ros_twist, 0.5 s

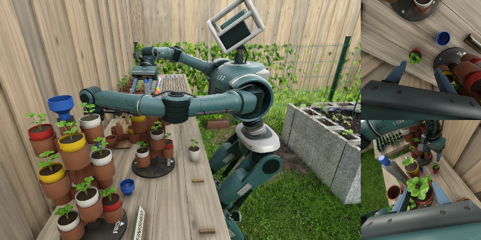R 477 56 349, 18 68 -71, 97 -26 0, 55. L 625 260 191, 5 1 -100, -30 95 0, 72. Base. Camera 341 955 611, -4 -91 -41, -100 5 -2

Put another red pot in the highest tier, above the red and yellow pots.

right_twist: {linear: {x: 0.000, y: 0.000, z: 0.000}, angular: {x: 0.00, y: 0.00, z: 0.00}}
right_gripper: {position: 0.053}
left_twist: {linear: {x: 0.042, y: -0.027, z: -0.108}, angular: {x: 0.06, y: -0.36, z: -0.53}}
left_gripper: {position: 0.072}
cmd_vel: {linear: {x: 0.000, y: 0.000}, angular: {z: 0.000}}
